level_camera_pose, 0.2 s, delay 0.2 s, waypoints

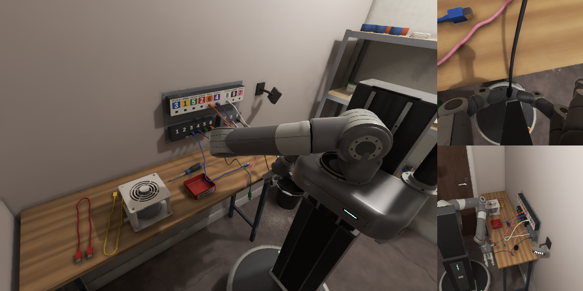R 348 759 848, -15 95 27, 92 4 38, 23, tips 0 -24 158, 30 125 157, 0 22 160, -30 125 157. Base. Camera 1562, 4 55 84, 100 -7 0
R587690462485595527592504538023t500500500i500500500m500500500r500500500 B500500500

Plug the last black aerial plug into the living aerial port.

R587693462484595527592504539022i500499501
